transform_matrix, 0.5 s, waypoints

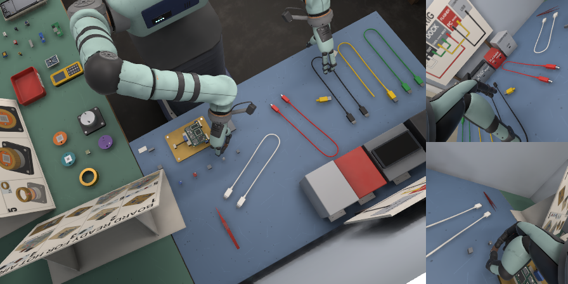R 580 -56 42, 13 14 -98, 55 -83 -5, 3, tips 15 27 91, 15 48 91, 5 37 57. L 492 305 104, -1 0 -100, -100 0 1, 81, tips 13 10 103, 18 -89 104, 3 -90 105. Base. Camera 846 -132 1000, -29 5 -95, 46 88 -10
right matrix: 0.822 0.554 0.131 0.580 0.537 -0.831 0.144 -0.056 0.189 -0.048 -0.981 0.042; gripper: 0.003; thumb: 0.015 0.027 0.091; index: 0.015 0.048 0.091; middle: 0.005 0.037 0.057
left matrix: 0.001 -1.000 -0.006 0.492 -1.000 -0.001 -0.001 0.305 0.001 0.006 -1.000 0.104; gripper: 0.081; thumb: 0.013 0.010 0.103; index: 0.018 -0.089 0.104; middle: 0.003 -0.090 0.105
base: 0.000 0.000 0.000

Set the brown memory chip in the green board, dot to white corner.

right matrix: 0.978 -0.008 0.209 0.558 -0.016 -0.999 0.041 -0.080 0.208 -0.043 -0.977 0.041; gripper: 0.000; thumb: 0.015 0.029 0.090; index: 0.016 0.046 0.090; middle: 0.005 0.037 0.058
